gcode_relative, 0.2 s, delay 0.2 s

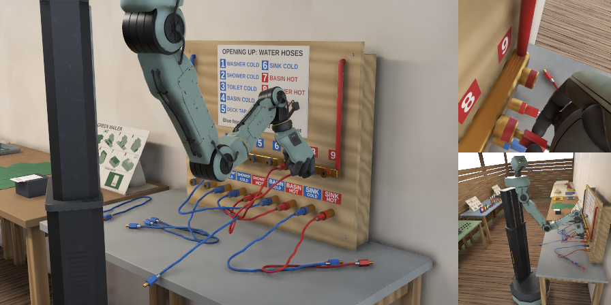R 575 339 240, 9 45 -89, 43 -82 -37, 3, tips 22 39 129, 24 70 131, 8 54 76, -14 52 67. Base. Camera -115 -1353 683, 26 95 -20, 96 -26 -1

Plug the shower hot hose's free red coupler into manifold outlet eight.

G91 G1 X0.7 Y0.1 Z1.2 A0.1 B0.0 C0.6 S0.0
